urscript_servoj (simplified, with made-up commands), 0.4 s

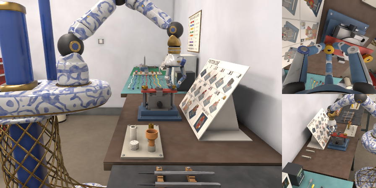R joints -25 41 -46 102 36 53 169, 520 -75 148, -1 0 -100, -90 44 0, 24, tips 0 -20 146, 18 10 146, -18 10 147. Torso joints 571. Base. Camera 156 -967 337, 22 95 -24, 97 -23 -1
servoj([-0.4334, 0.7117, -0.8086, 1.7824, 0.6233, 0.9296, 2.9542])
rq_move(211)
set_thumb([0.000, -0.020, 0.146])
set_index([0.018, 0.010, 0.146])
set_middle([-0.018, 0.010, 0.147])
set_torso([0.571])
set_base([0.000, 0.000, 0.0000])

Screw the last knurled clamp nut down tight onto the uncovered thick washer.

servoj([-0.4485, 0.7232, -0.8372, 1.7777, 0.6510, 0.9446, 2.8434])
rq_move(207)
set_thumb([0.000, -0.022, 0.146])
set_index([0.019, 0.010, 0.147])
set_middle([-0.019, 0.010, 0.147])
set_base([0.000, 0.000, -0.0006])
